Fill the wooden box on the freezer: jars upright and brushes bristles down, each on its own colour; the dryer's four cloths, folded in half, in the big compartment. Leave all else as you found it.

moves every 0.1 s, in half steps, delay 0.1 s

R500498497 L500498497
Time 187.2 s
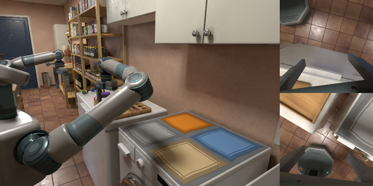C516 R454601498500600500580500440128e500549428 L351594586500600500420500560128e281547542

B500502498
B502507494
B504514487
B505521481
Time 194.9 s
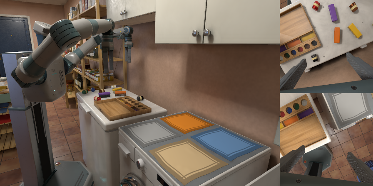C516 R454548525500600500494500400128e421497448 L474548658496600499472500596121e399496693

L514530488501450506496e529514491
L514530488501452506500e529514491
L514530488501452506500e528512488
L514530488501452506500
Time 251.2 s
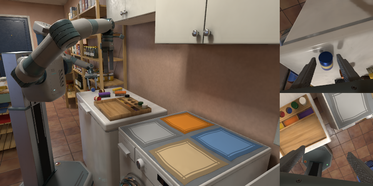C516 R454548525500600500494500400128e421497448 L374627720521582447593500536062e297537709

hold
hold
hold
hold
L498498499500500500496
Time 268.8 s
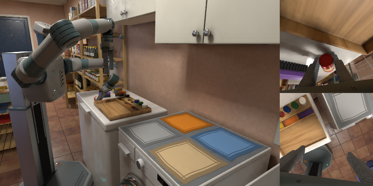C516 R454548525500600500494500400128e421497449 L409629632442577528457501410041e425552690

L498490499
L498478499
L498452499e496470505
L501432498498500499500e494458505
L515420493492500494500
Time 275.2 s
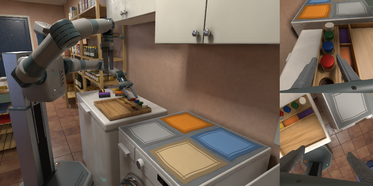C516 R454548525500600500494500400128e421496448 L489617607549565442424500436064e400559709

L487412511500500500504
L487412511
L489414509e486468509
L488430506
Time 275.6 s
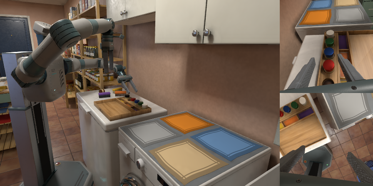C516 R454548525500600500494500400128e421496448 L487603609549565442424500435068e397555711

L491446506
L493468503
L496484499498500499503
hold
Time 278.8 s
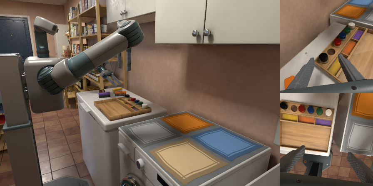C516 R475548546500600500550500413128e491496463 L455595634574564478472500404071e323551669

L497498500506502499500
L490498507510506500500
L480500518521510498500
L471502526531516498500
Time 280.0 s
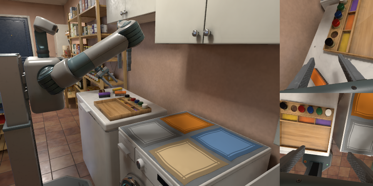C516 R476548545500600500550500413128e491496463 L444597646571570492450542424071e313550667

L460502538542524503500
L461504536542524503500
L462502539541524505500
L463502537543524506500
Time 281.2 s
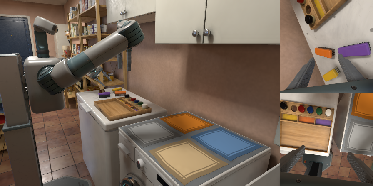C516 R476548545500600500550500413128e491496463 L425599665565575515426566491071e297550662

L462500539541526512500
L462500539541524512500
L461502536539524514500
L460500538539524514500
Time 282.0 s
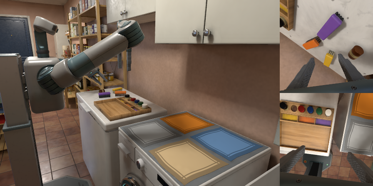C516 R476548545500600500550500413128e491496463 L413600678560574529421548538071e288549657

L461500536537524517500
L460500538539524518500
L460500538538524520500e478504489
L460500538538524520500e479506488
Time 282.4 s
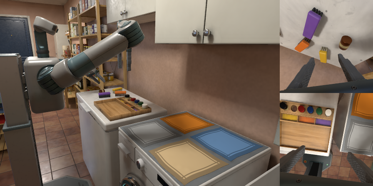C516 R476548545500600500550500413128e491496463 L407601684557573537424531557071e284549655

L460504538536524521500
L461510536535524520500
L468532531530520519500
L474550523524516515500
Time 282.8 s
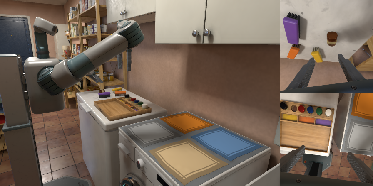C516 R476548545500600500550500413128e491497463 L401602691555572543431510571071e280550653

L486552512
L492544504
L496526499
hold
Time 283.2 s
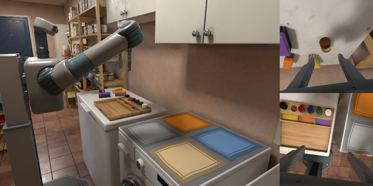C516 R476548545500600500550500413128e491497463 L399610693553571546434500575071e279549652

hold
hold
hold
L501504498500500500497
L503512500
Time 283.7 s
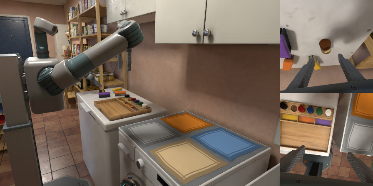C516 R476548545500600500550500413128e491497463 L398611693553571546434500575071e279549652

L504526501
L506540505502500501497
L508550506
L508554506
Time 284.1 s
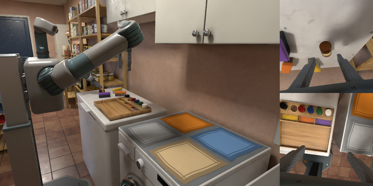C516 R476548545500600500550500413128e491497463 L399616694553571546434500575065e280550653

L508556506
L506554505501500498497
L505544504
L503532502
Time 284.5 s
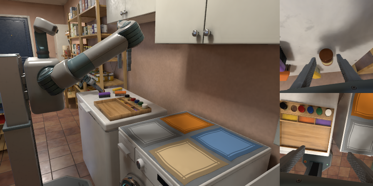C516 R476548545500600500550500413128e491497463 L401625696553571547434500575062e284551655

L503516500500500500500
hold
hold
hold
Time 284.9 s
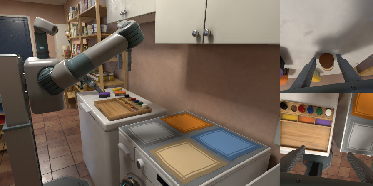C516 R476548545500600500550500413128e491497463 L401628696553571547434500575062e285552656

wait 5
L498496499500500500496
hold
L498496499500500500496
L500498497500500500496
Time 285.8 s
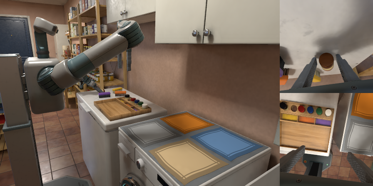C516 R476548545500600500550500413128e491497463 L401628696553571547434500575056e285552656

L500498497500500500496
L500498497500500500496
L500498497500500500496
L500498497500500500496
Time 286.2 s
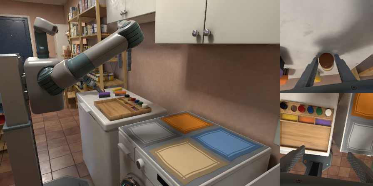C516 R476548545500600500550500413128e491497463 L401628696553571546434500575048e285552656

L500498497500500500496
L500496497500500500496
L500496497500500500496
L500496497500500500496
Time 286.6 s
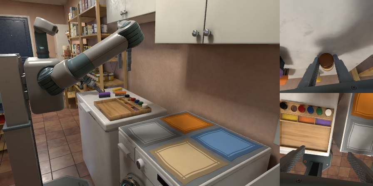C516 R476548545500600500550500413128e491497463 L401629696553571546434500575042e286552656

hold
L498496499503500500496
hold
hold
L500498497500500500500
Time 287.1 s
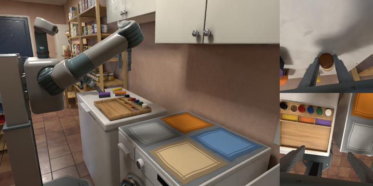C516 R476548545500600500550500413128e491497463 L401628696553571547434499575041e286552656

L500496497500500500505
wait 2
L500488497
L500474497
L500450497
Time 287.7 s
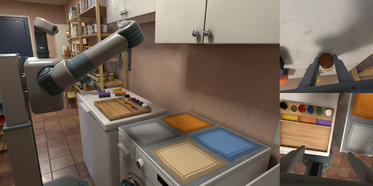C516 R476548545500600500550500413128e491497463 L401628696553571547434500575041e285552656

L501430496
L507414490495498496500
L516410482488496496500
L531422468477490494500
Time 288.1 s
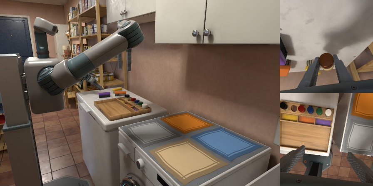C516 R476548545500600500550500413128e491497463 L402618696553571546434501575041e284551655

L546440454469486492500
L555464444463484490500
L562480439460482491500
L562488439460480491500
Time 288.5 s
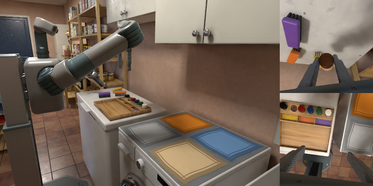C516 R476548545500600500550500413128e491497463 L409609689553576538429516568041e287550657

L563492437460480491500
L561494436459480492500
L561494436459480492500
L561494436457478494500
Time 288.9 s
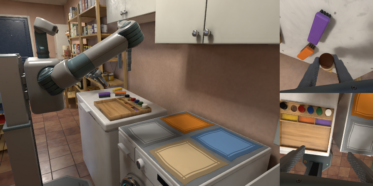C516 R476548545500600500550500413128e491497463 L419608679553581526423534554041e296552661

L560494437457478494500e568500525
L561494436458478497500
L563492437458478497500
L560494437458478500500
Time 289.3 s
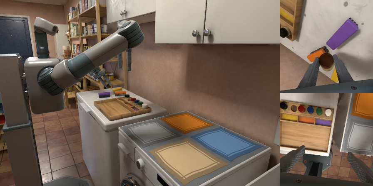C516 R476548545500600500550500413128e491497463 L429608670553584513418546535041e307552665

L560494437458478500500
L560494437458478500500
L561492436459478502500
L563492437459478502500
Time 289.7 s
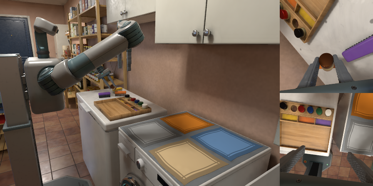C516 R476548545500600500550500413128e491497463 L439607660552585499416552513041e317553668

L563490437459478502500
L560492437459476505500
L560492437459476505500
L560492437458478507500
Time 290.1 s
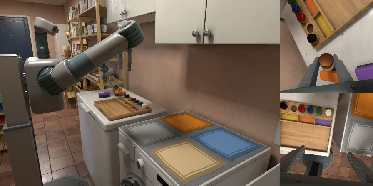C516 R476548545500600500550500413128e491497463 L449606651551585486414550490041e328554669

L560492437458478507500e576506501
L560490437460478508500
L560490437460478511500
L560490437460478511500
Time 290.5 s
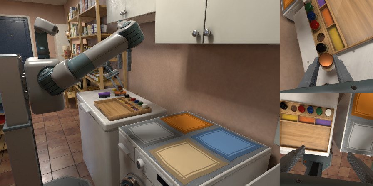C516 R476548545500600500550500413128e490497463 L459606641550582473415541468041e339555669

L560490437459478512500
L560490437459480512500
L560490437461480513500
L560490437461480513500
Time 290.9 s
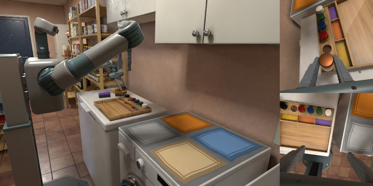C516 R476548545500600500550500413128e490497463 L468604632548578461417526451041e350557669

L560492437462480515500
L555506444464482516500
L548522451468484514500e559526483
L533538465479490509500e539528487
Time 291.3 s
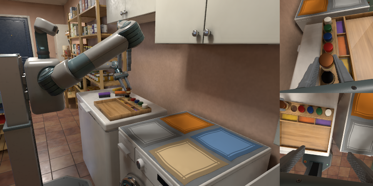C516 R476548545500600500550500413128e490497463 L478604622546573449421507439041e361560667

L517546480e524526490
L506542492
L501532496
L500518497
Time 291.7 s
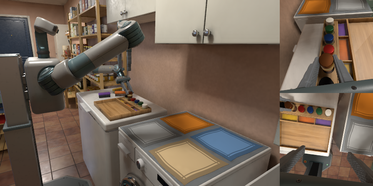C516 R476548545500600500550500413128e490496463 L481612619546571446423500436041e365564665

hold
hold
hold
hold
L497500498
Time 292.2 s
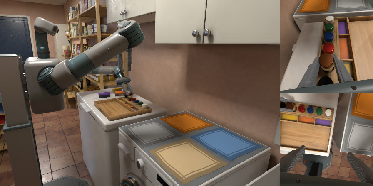C516 R476548545500600500550500413128e490496463 L481613619546571446423501436041e365565665

L497502498499500502500
L497510498
L498516499499498502500
L498520499
L498522499
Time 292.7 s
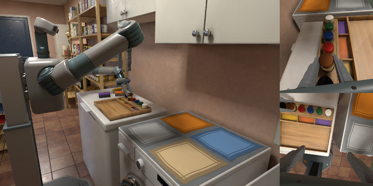C516 R476548545500600500550500413128e490496463 L481615619545571446423500436041e365566665

L498522499
L498522499
L500518497
L500512497
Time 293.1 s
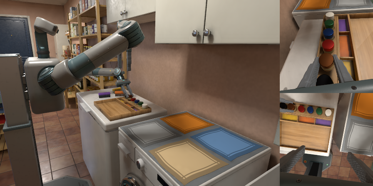C516 R476548545500600500550500413128e490496463 L481619619546571446424499435041e365568664

hold
hold
hold
hold
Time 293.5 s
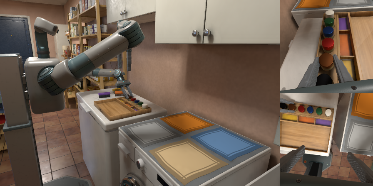C516 R476548545500600500550500413128e490496463 L481621619545571446424499435041e365569664

L498498499500500500512
hold
hold
hold
hold
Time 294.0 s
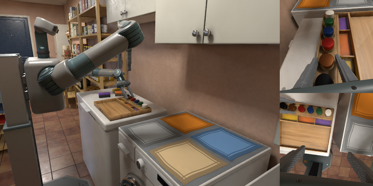C516 R476548545500600500550500413128e490496463 L481621619545571446424499435053e365569664

L498498496
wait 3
L498488499
L497476500
L495454504
L493436507
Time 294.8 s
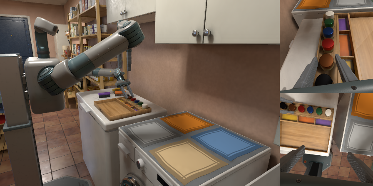C516 R476548545500600500550500413128e491496463 L481619620546571446424499435053e365569664

L487424515502498504500
L481422526502492511500
L474440543505486521500
L469462557506478529503e499446504
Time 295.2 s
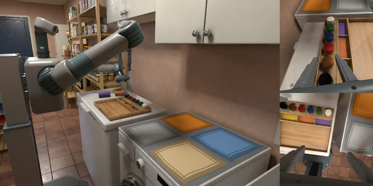C516 R476548545500600500550500413128e491496463 L479608623544572447425497433053e364563666

L465482566508474533500e505446504
L464492570509472536504e509452501
L464496570511470535500
L464496570511470535500
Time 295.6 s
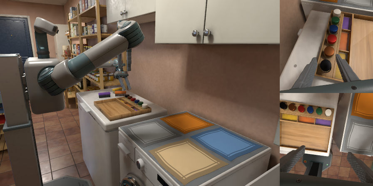C516 R476548545500600500550500413128e490497463 L473605633537582456437488424057e363555666

L464496570513468534500
L462498569513468534500
L464498570515466533500
L464498570517466532504
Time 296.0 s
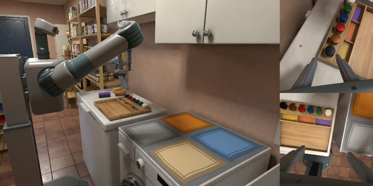C516 R476548545500600500550500413128e490497463 L468605645528590467454482413057e364549666

L464498570518466530500
L464496570517464527500
L461496571517464527500
L461494571520464527500
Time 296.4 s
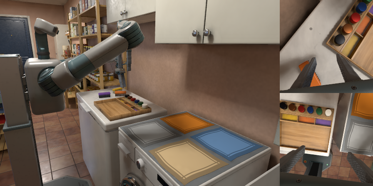C516 R476548545500600500550500413128e490497463 L462605656518596480475484405061e365545666

L461496571521464525500
L465496569522464524503
L468510565521466522500e520482492
L471522558519470518500
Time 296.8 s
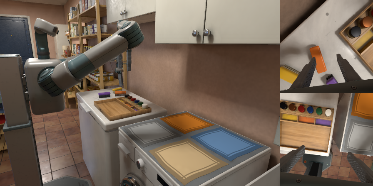C516 R476548545500600500550500413128e490497463 L457605668507599493496493400064e366541665

L479530539513480512500
L488532521
L495520506
hold
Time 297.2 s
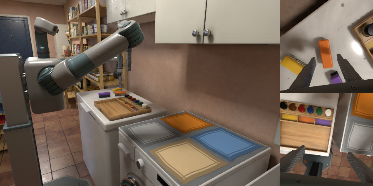C516 R476548545500600500550500413128e491496463 L454610675500600500507500400064e368540665

hold
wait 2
L498504496
L498514496500500500497
L498530496
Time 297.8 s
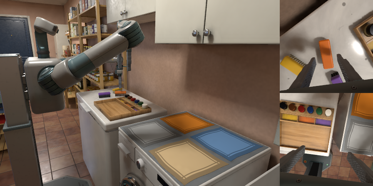C516 R476548545500600500550500413128e491496463 L453611675500600500507500400064e368541665

L500546497
L500556497
L500558497500500500497
L498548499
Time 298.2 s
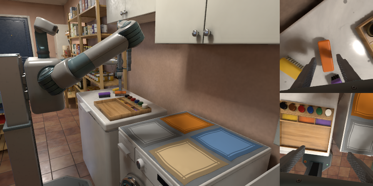C516 R476548545500600500550500413128e491496463 L453617675500600500507500400061e368544665

L500534497
hold
L498508496
hold
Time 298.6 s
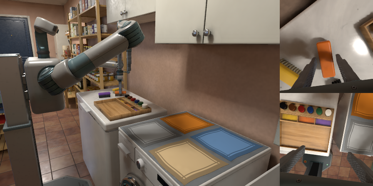C516 R476548545500600500550500413128e491496463 L453624675500600500507500400058e369547665

hold
hold
L500496497502500501497
L500496497502500501497
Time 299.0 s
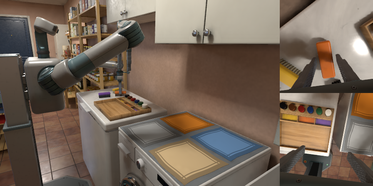C516 R476548545500600500550500413128e491496463 L453624674500600500507500400058e369547665

L500496497500500500497
hold
L498498499500500500497
hold
